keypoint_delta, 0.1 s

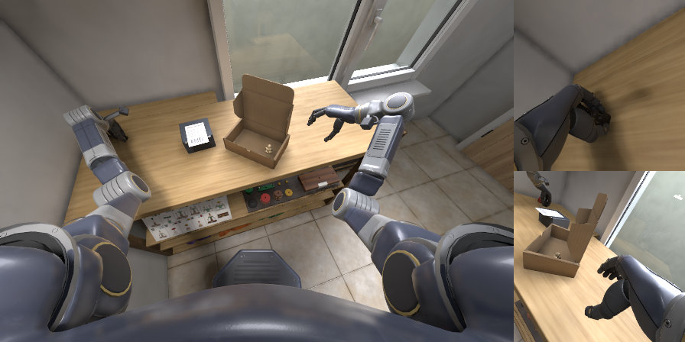R 236 472 475, -35 93 5, -65 -28 70, 72, tips 15 3 124, 21 90 126, 4 90 126, -13 91 121, -27 93 108. L -593 560 528, -5 100 7, 57 9 -82, 24, tips 15 -26 124, 21 -63 126, 4 -67 125, -12 -60 121, -27 -62 109. Base. Head 0 58. Camera 1377, 0 85 53, 100 0 0

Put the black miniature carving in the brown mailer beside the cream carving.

R500500500503501497497499503t500500500i500500500m500500500r500500500l500499500 L500497500492498512509500488t501489497i499508498m500503499r500500500l500500500 B500500500 E499500
